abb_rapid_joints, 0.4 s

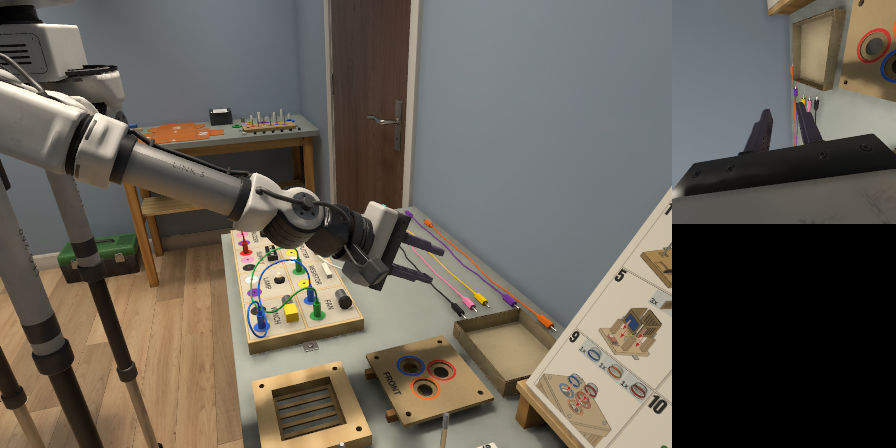R joints 99 109 -115 106 52 0 -49, 732 -386 962, 88 -1 -47, -46 -18 -87, 34. Torso joints 646. Base. Camera 455 -869 1285, 25 87 -43, 96 -28 -3
MoveAbsJ [99.5,109.0,-114.8,106.2,52.1,0.4,-49.5], vmax, fine, tool0;
g_MoveTo 33.7;
Set_torso [645.9];
Set_base [0.0,0.0,0.0];

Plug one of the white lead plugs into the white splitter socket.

MoveAbsJ [88.0,103.4,-109.0,99.3,33.0,19.5,-58.9], vmax, fine, tool0;
